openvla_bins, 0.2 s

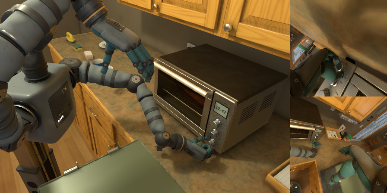R -48 -64 534, 0 83 56, 98 11 -15, 96, tips 15 -12 123, 21 106 124, 4 106 125, -13 107 122, -28 104 102. L 266 200 882, 80 -27 54, -47 -83 29, 21, tips 13 -23 124, 17 -72 126, 7 -44 70, -10 -41 63, -21 -41 57. Camera 1633, 0 -83 -56

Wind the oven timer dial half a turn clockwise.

128 128 128 128 128 128 255 128 128 128 128 128 128 128 128 128 128 128 128 128 128 128 128 128 128 128 128 128 53 130 127 128 127 128 128 128 128 128 128 128 128 128 128 128
